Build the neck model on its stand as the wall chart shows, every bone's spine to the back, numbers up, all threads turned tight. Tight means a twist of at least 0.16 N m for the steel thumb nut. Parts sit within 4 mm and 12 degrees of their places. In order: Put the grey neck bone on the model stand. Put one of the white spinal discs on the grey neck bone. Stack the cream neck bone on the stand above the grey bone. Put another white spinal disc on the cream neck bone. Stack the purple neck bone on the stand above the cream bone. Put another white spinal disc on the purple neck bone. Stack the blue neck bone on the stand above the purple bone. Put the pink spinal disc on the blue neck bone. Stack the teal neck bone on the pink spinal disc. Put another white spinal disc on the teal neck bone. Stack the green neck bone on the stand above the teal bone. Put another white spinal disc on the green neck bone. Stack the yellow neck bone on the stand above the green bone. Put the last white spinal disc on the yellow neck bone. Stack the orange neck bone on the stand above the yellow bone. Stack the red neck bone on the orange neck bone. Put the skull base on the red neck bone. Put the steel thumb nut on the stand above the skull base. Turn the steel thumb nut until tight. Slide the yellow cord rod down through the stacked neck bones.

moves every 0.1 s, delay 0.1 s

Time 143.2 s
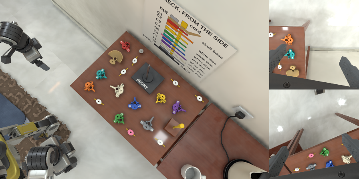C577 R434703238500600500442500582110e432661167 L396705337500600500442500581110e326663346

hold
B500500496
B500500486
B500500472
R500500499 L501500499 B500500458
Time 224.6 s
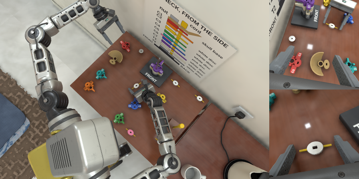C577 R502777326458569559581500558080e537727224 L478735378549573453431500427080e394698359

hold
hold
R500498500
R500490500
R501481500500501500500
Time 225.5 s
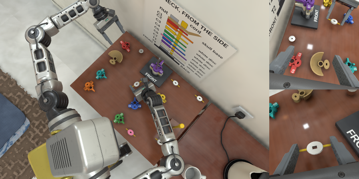C577 R503767326462570560585500553064e540718224 L478735378549573453431500427080e394698359

R515467507497518499500
R516467507497519499500
R516467507498519499500
R516468507499519500500
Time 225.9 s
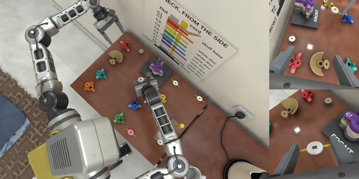C577 R509752330480573565596500530064e542705225 L478735378549573453431500427080e394698359

R514468505500519500500
R513468504500520500500
R512469503500520500500
R511469502500519500500
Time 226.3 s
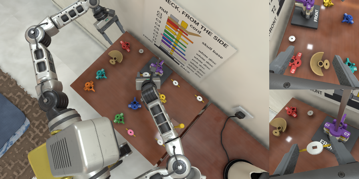C577 R516736332502574568600500497064e540692228 L478735378549573453431500427080e394698359

R510468503500519500500
R511467504501519500500
R512467507502519499500
R514468510502519499500
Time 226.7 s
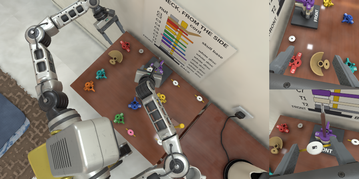C577 R520724333519573565596500472064e537685230 L478735378549573453431500427080e394698359

R514471514501518499500
R515475517501516499500
R514481517502514499500
R513487515502512498500
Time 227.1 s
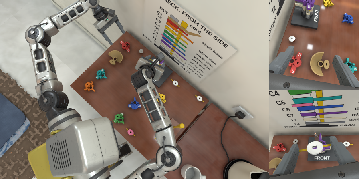C577 R526711339537572559585500447064e529678238 L478735378549573453431500427080e394698359

R509495511502508498500
R506502507501505499500
R503503503500503500500
R501501501500501500500
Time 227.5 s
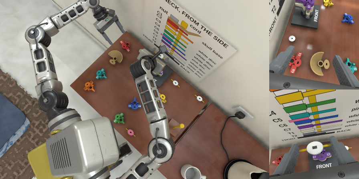C577 R531709344546570555577500436064e523677244 L478735378549573453431500427080e394698359

hold
hold
R500507499
R500513499
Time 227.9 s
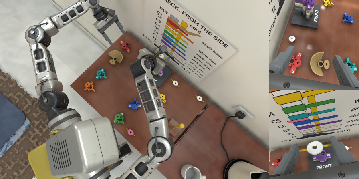C577 R531710344546569555576500436064e523678244 L478735378549573453431500427080e394698359

R500515500
R500515500
R500518499
R500520499e503505499
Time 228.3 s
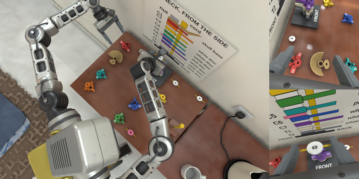C577 R531717344547569555576500435064e525681244 L478735378549573453431500427080e394698359

R500526500
R500533500
R500540500
R499543499
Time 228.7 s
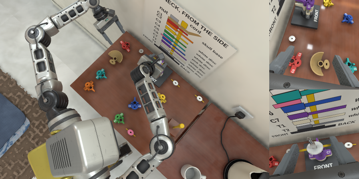C577 R531731344546569555576500436064e526686245 L478735378549573453431500427080e394698359

R500542499
R499539500
R499533500
R499526499
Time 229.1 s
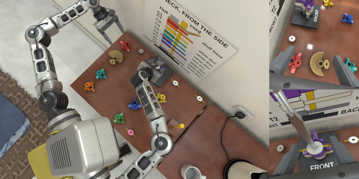C577 R531746344547569555576500436064e526693246 L478735378549573453431500427080e394698359

R500518499
R499512500500500500516
R499506500
hold
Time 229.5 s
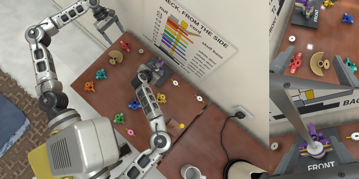C577 R531753344547569555576500435064e526698247 L478735378549573453431500427080e394698359

hold
hold
hold
hold
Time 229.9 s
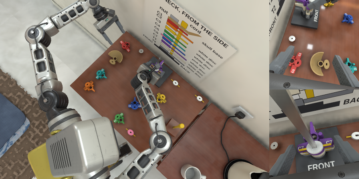C577 R531753344547569555576500435080e526698247 L478735378549573453431500427080e394698359

hold
R501499500
hold
R501499500
R501499500
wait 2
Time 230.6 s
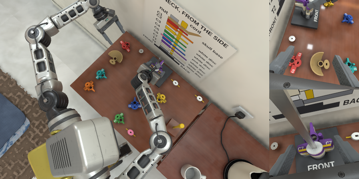C577 R531753344547569555576500435080e526698247 L478735378549573453431500427080e394698359

hold
R495492494
R489484487
R485479482499498501500e508479489
R484480480497496502508e510480485
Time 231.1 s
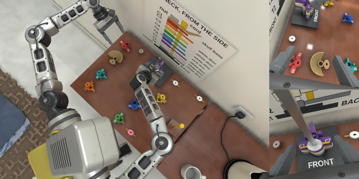C577 R528748340546569555577500436080e529693244 L478735378549573453431500427080e394698359

R483488475495492504500e513486482
R482497470493488505500
R483504467493485504500
R483508468494484504500
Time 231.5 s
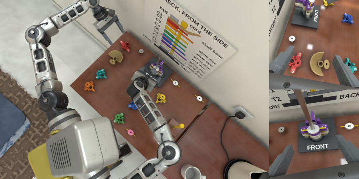C577 R521744330537575555583500445088e533689237 L478735378549573453431500427080e394698359

R482511468495484503500
R482512468496483502500
R481513469499483500500
R480515470502483500500e511505475
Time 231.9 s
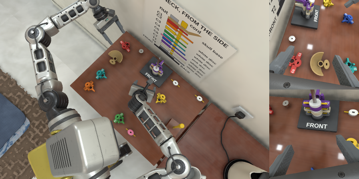C577 R514748316520580557594500467088e540689225 L478735378549573453431500427080e394698359

R479518470504485500500
R480520471506487499500
R483521474507489499500
R486521480507492500500
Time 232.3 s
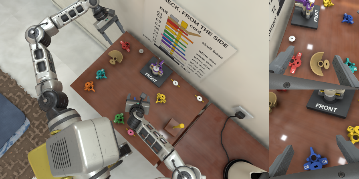C577 R504757302506575566600500492088e546697212 L478735378549573453431500427080e394698359

R490519487506495500500
R494516492504497500500
R498509497502498500500
hold
